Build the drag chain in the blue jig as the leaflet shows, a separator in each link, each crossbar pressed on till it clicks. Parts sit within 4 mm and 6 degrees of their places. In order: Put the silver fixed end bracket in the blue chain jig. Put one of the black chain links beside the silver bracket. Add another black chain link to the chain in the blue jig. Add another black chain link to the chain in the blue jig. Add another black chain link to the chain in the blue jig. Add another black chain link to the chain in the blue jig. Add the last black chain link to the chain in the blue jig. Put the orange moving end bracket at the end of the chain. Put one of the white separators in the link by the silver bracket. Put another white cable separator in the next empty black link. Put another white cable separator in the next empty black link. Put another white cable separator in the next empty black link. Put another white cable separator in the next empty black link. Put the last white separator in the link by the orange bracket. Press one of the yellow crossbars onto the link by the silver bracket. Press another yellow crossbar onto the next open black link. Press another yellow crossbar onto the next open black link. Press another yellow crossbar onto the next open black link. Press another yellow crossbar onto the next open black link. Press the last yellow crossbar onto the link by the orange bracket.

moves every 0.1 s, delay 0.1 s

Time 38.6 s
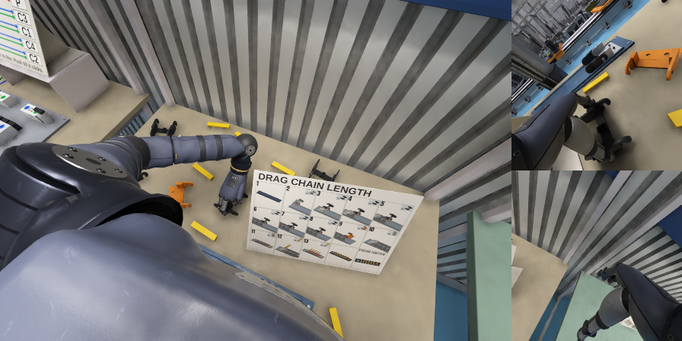C560 R646584253500600500555500584096t515488623i521606624m504606625r487607622l472604602e616549155 L478682327501600500544500590086t515503625i523401626m506402625r490460561l479460555e426604321

L487464490499499500500
L478466478498499501500
L469480464497499502500r500499498l500499498
L467492452
L470497446498500501500
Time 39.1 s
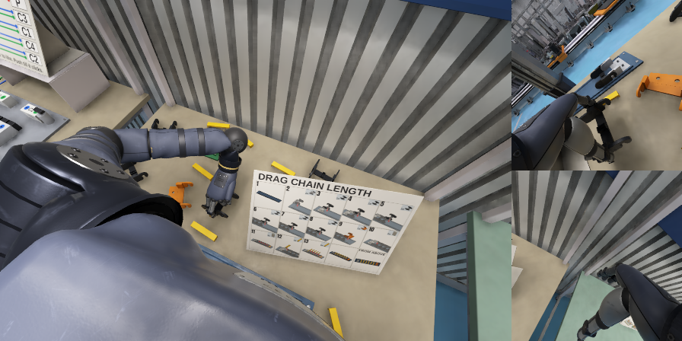C560 R646584253500600500555500584096t515488623i521606624m504606625r487607622l472604602e616549155 L467667315499600498543503590086t515503625i524401626m507402625r490460557l479460552e409594318

L474499444498500501500r499498499l500499499
L476499443497499501500
L478499445
L479499449
L483503461499500500500
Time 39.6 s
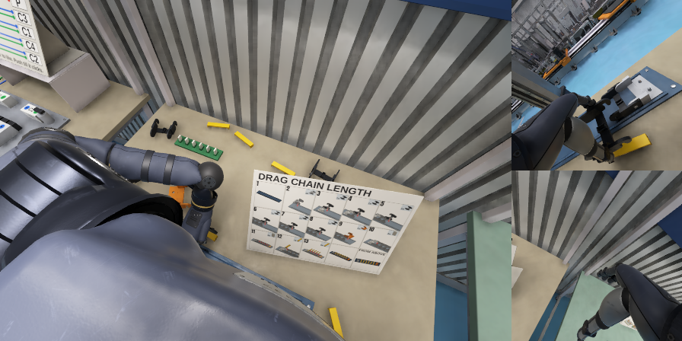C560 R646584253500600500555500584096t515488623i521606624m504606625r487607622l472604602e616549155 L455667288498600495543505590086t515503625i524401626m507402625r490458556l478458551e399589312

L490510477
L496511490
L499506497
hold
L500500500499500500500
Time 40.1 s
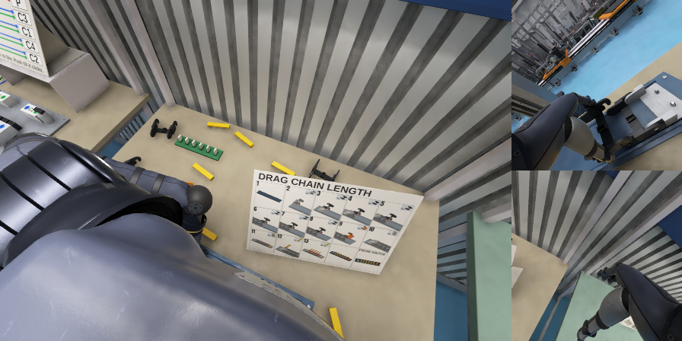C560 R646584253500600500555500584096t515488623i521606624m504606625r487607622l472604602e616549155 L450670276498600494543506590086t515503625i524401626m507402626r490458556l478458551e396588308

hold
hold
L500502500500499500500
L500504499
L500505498
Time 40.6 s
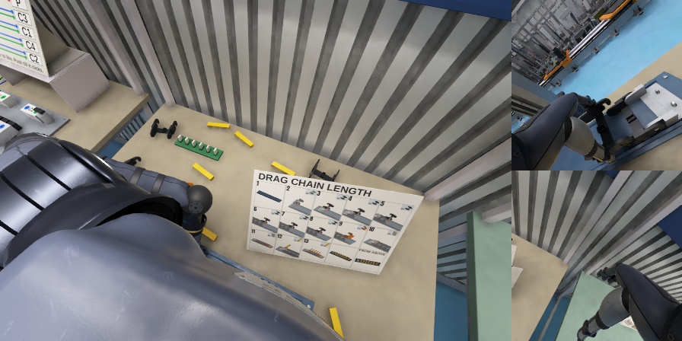C560 R646584253500600500555500584096t515488623i521606624m504606625r487607622l472604602e616549155 L450671276498600494542507590086t515503625i524401626m507402626r490458556l478458551e396589308

L500505499
L499503498
L498502498
L499504498502500499500
L499507499503500498500
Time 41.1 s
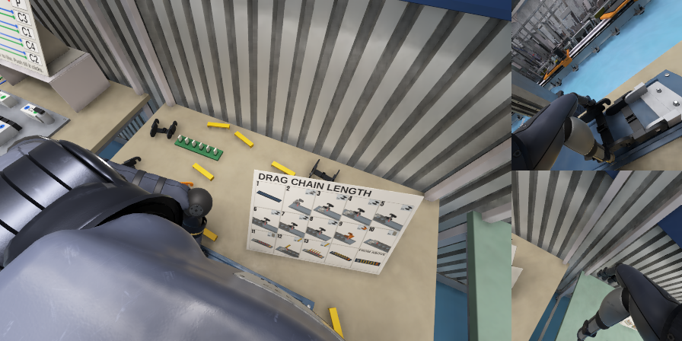C560 R646584253500600500555500584096t515488623i521606624m504606625r487607622l472604602e616549155 L449673275498600493542507591086t515503625i524401626m507402626r490458556l478458551e396590307

L499509498504500498500
L499511499504500498500
L500512500503500499500t501478502m499515500r500499500
L500511500
L501510500
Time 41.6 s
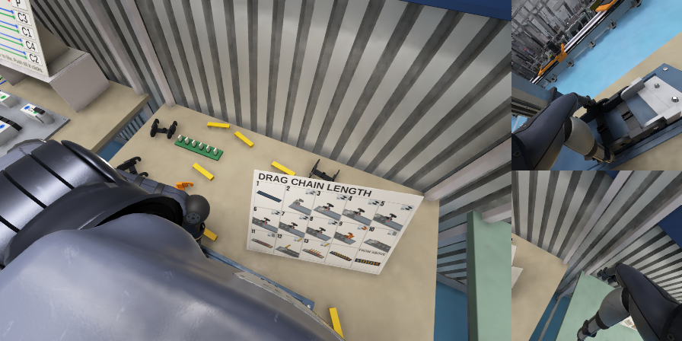C560 R646584253500600500555500584096t515488623i521606624m504606625r487607622l472604602e616549155 L449678275501600500542500591086t515503625i524402626m507402626r490457556l478458551e396591306

L500508500
hold
hold
L500501500t501483502i499509502m499511500
L500499500t500494501i500503501m500504500
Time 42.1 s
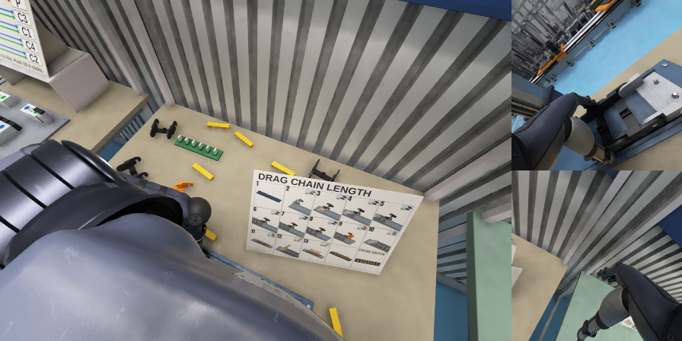C560 R646584253500600500555500584096t515488623i521606624m504606625r487607622l472604602e616549155 L449681274501600500542500591086t515504625i524402626m506403626r490457556l478458551e397593305

L500498500t500501500i500499500m500499500
L500496500t500502500i500498500m500498500
L500490500t500502500i500497500m500496500
L501484502500499500500t500502499i500497499m500496500
L506479512500495499500t500503499i500497499m500494500r500502503l500501504
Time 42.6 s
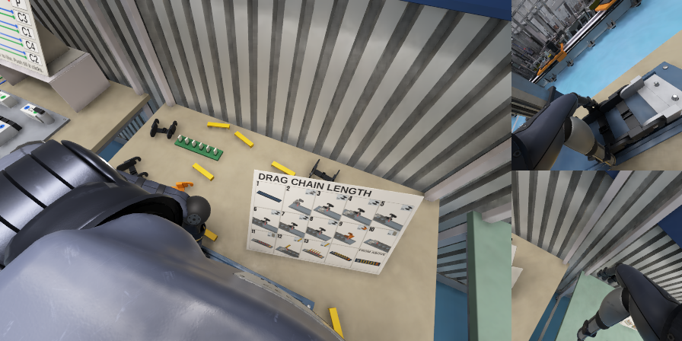C560 R646584253500600500555500584096t515488623i521606624m504606625r487607622l472604602e616549155 L449678274501600500542500591094t515508624i524398625m506400626r490457556l478458551e396591306

L513477525499490498500t500503499i500497499m500495500r500501503l500501503
L520484541499483497500t500503499r500502507l501502505
L526494552499479496500r500500504l500500503
L528499556499477496500r500500504l500500503
L529499556499476496500r500500502l500500503
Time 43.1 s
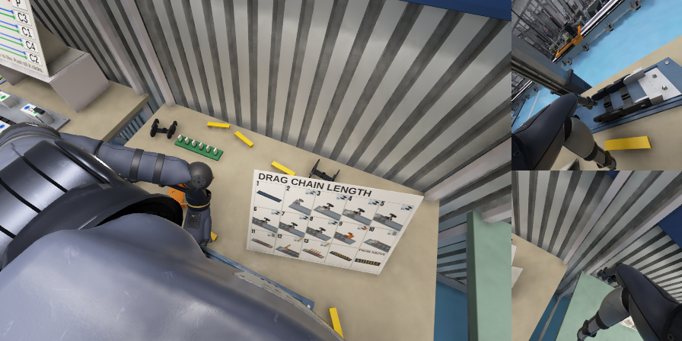C560 R646584253500600500555500584096t515488623i521606624m504606625r487607622l472604602e616549155 L459670294506600499515500599096t515512623i524395625m506394626r490459563l478460556e396584311

L529498555500476495500r500500502l500500502
L528498555501477495500
L527499555502477496500r500501501l501500501
L528499555502477496500r500501501
L529498555502477495500
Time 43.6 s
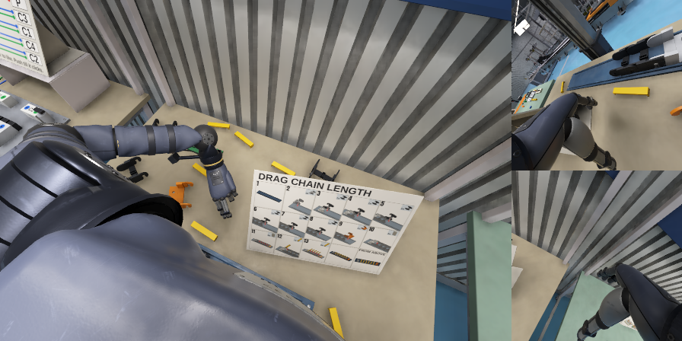C560 R646584253500600500555500584096t515488623i521606624m504606625r487607622l472604602e616549155 L475669324513599504471500596096t515512623i524395625m506394626r490459565l478460559e401588315

L529498555503476496500r500500501l500501501
L528499554503476496500
L529499554503477496500
L533498551504478497500
L538498546504479498500
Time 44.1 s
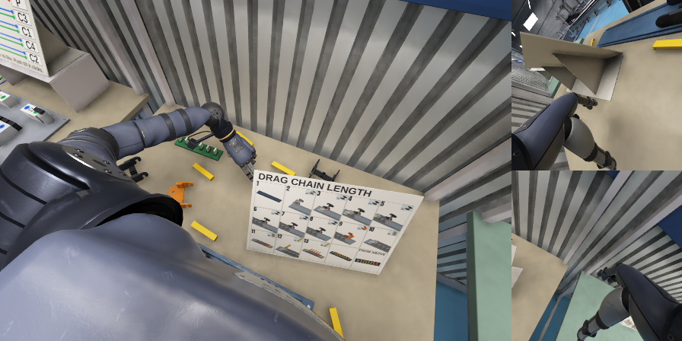C560 R646584253500600500555500584096t515488623i521606624m504606625r487607622l472604602e616549155 L492668355516598514432501574096t515512623i524395625m506394626r490460566l478461560e413597319

L548499531503484498500
L557500514502490499500
L562500499502495500500
L562500491
L562500487
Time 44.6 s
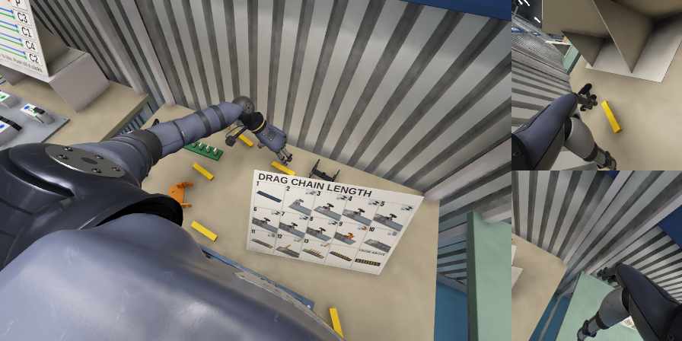C560 R646584253500600500555500584096t515488623i521606624m504606625r487607622l472604602e616549155 L520668365515597521418500557096t515512623i524395625m506394626r490460566l478461560e433604324

L562499487
L562499487e549502504
L561500488e550499502
L557500489
L550501490
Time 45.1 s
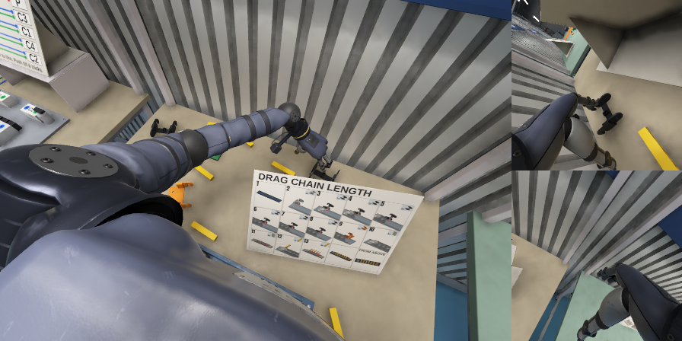C560 R646584253500600500555500584096t515488623i521606624m504606625r487607622l472604602e616549155 L554668359514597521418500558096t515512623i524395625m506394626r490460566l478461560e460606326

L534507493
L517512496
L505509498
hold
hold
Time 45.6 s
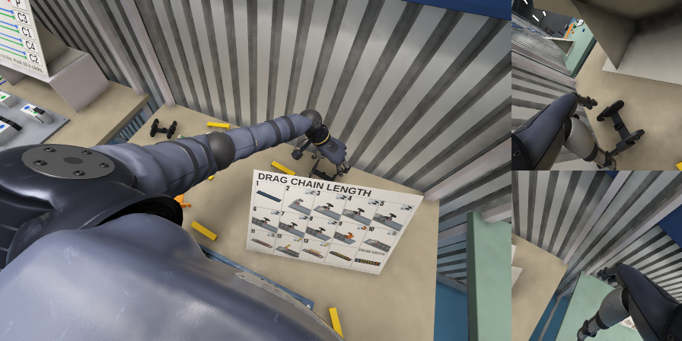C560 R646584253500600500555500584096t515488623i521606624m504606625r487607622l472604602e616549155 L567671356514597521418499558096t515512623i524395625m506394626r490460566l478461560e476605324

hold
hold
hold
hold
hold
Le499497503
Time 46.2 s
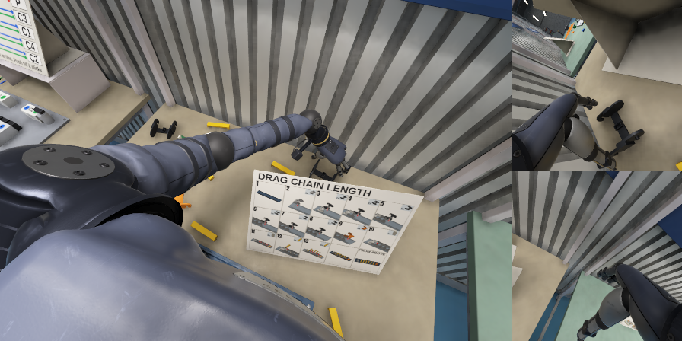C560 R646584253500600500555500584096t515488623i521606624m504606625r487607622l472604602e616549155 L567671356515597521418500558096t515512623i524395625m506394626r490460566l478461560e476606324

Le497492509
Le497487513
Le497485514
Le498484513
Le499484513
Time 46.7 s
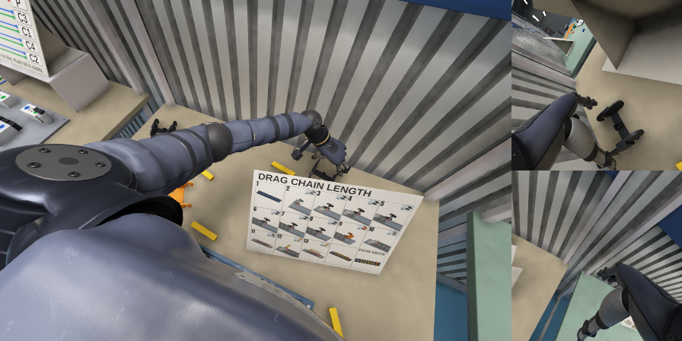C560 R646584253500600500555500584096t515488623i521606624m504606625r487607622l472604602e616549155 L567671356515597522418499558096t515512623i524395625m506394626r490460566l478461560e475601328

Le501484512
Le502485511
Le503484510
Le504484509
Le505485508
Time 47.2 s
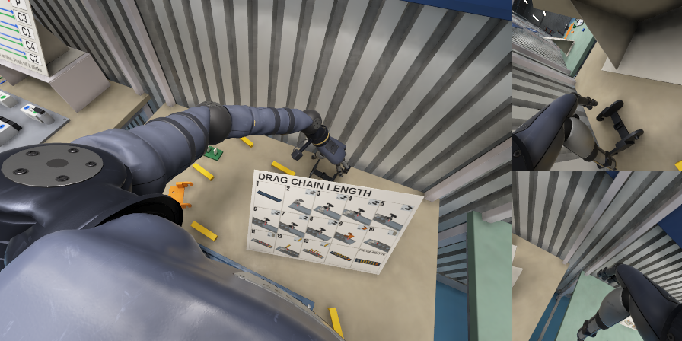C560 R646584253500600500555500584096t515488623i521606624m504606625r487607622l472604602e616549155 L567672356514597522418499558096t515512623i524395625m506394626r490460566l478461560e476590335

Le505485507
hold
hold
hold
hold
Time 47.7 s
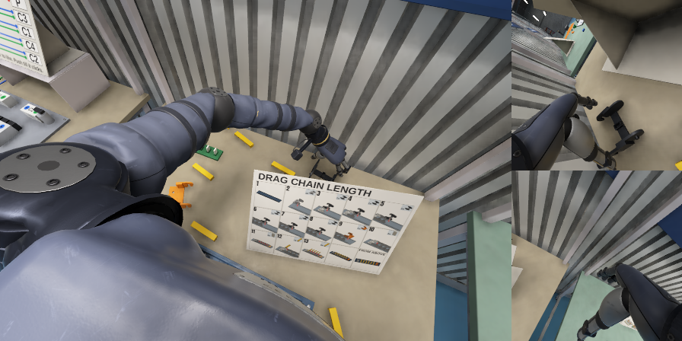C560 R646584253500600500555500584096t515488623i521606624m504606625r487607622l472604602e616549155 L567671356515597521418500558096t515512623i524395625m506394626r490460566l478461560e477586337

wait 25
L500507498e503502498
L499515497e505508494
L499520497e507513490
L500522499500500499500e509515488
L501518500
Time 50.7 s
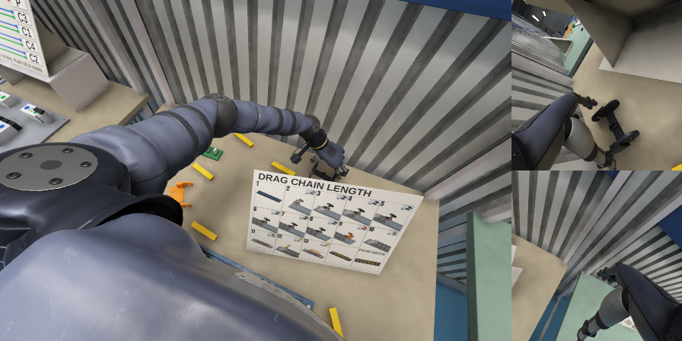C560 R646584253500600500555500584096t515488623i521606624m504606625r487607622l472604602e616549155 L566677355514597521418500558096t515512623i524395625m506394626r490460566l478461560e479590335

L499514500
L499507500
hold
hold
Li500499500
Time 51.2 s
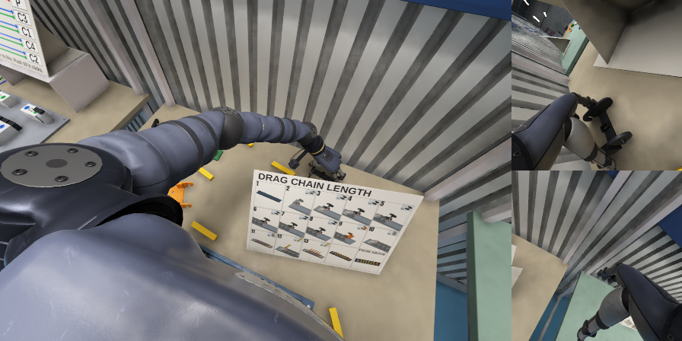C560 R646584253500600500555500584096t515488623i521606624m504606625r487607622l472604602e616549155 L566683355515596521418500558096t515512623i524395625m506394626r490460566l478461560e482594331

L500500500
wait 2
Lt500498501i500502501m500501500
Lt500490501i500508501m500505499
Li500507501
Lt500498501i500499500m500504500
